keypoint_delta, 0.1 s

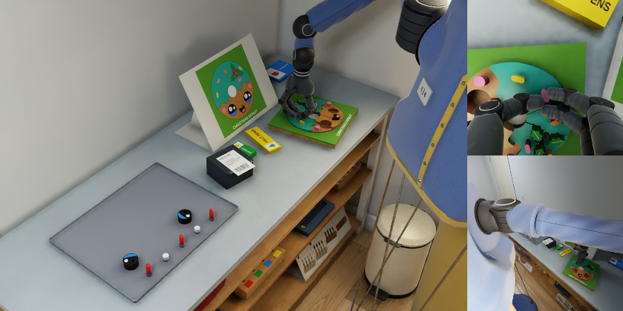R 255 1240 1796, -2 100 1, -82 -2 58, 0, tips 0 -13 159, 15 12 161, -15 4 157. Camera 1276, 1 63 78, 100 -1 0

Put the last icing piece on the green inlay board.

R500500500504500497497500503t500497500i500503500m500503500
